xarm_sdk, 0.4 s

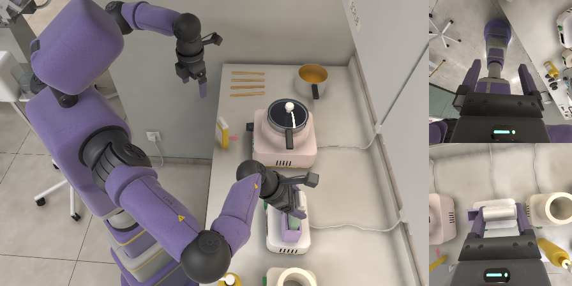R 333 -405 234, 50 -50 -71, -70 -71 1, 50. L 328 -7 354, 0 0 -100, 0 -100 0, 68. Camera -29 -554 946, 37 48 -80, 76 -64 -4
right.set_servo_cartesian([332.7, -404.5, 233.6, 179.4, -44.8, -44.1])
right.set_gripper_position(622)
left.set_servo_cartesian([327.6, -7.2, 354.3, -179.8, 0.0, 0.0])
left.set_gripper_position(850)

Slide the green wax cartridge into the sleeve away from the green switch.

right.set_servo_cartesian([331.8, -405.1, 185.2, 179.4, -44.8, -44.1])
right.set_gripper_position(497)
left.set_servo_cartesian([327.3, -7.0, 354.4, -179.9, 0.0, 0.0])
